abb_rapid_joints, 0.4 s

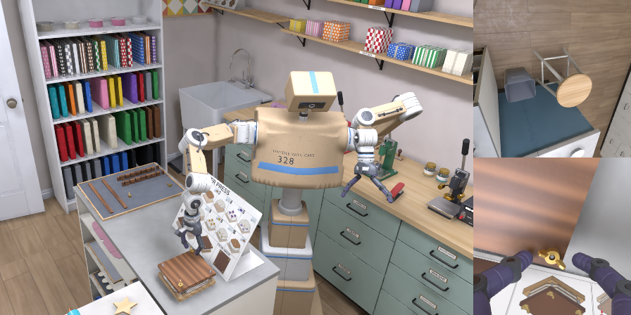R joints 107 42 -130 71 -66 20 -113, 451 -438 940, 0 0 -100, -61 -80 0, 40, tips 0 -28 146, 0 29 147. L joints 148 22 -116 113 -71 22 37, 419 205 1193, 42 7 -91, 68 63 37, 126, tips 0 101 127, 0 -100 130. Torso joints 546. Base. Camera 1688 -283 2031, -88 0 -48, -3 100 5
T_ROB_R: MoveAbsJ [107.2,41.6,-129.6,71.4,-66.4,20.2,-113.0], vmax, fine, tool0;
T_ROB_R: g_MoveTo 40.4;
T_ROB_R: Set_thumb [0.0,-28.4,146.2];
T_ROB_R: Set_index [0.0,28.6,146.6];
T_ROB_L: MoveAbsJ [147.6,21.6,-115.8,113.1,-71.0,22.2,37.0], vmax, fine, tool0;
T_ROB_L: g_MoveTo 126.1;
T_ROB_L: Set_thumb [0.0,101.1,127.0];
T_ROB_L: Set_index [0.0,-99.9,130.2];
Set_torso [546.5];
Set_base [0.0,0.0,0.0];

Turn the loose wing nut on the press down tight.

T_ROB_R: MoveAbsJ [106.6,41.7,-128.8,70.7,-67.0,20.1,-119.3], vmax, fine, tool0;
T_ROB_R: g_MoveTo 36.5;
T_ROB_R: Set_thumb [0.0,-24.9,146.2];
T_ROB_R: Set_index [0.0,25.6,146.6];
T_ROB_L: MoveAbsJ [147.5,21.6,-115.8,113.1,-70.9,22.1,37.0], vmax, fine, tool0;
T_ROB_L: Set_thumb [0.0,100.6,126.4];
T_ROB_L: Set_index [0.0,-101.9,128.8];
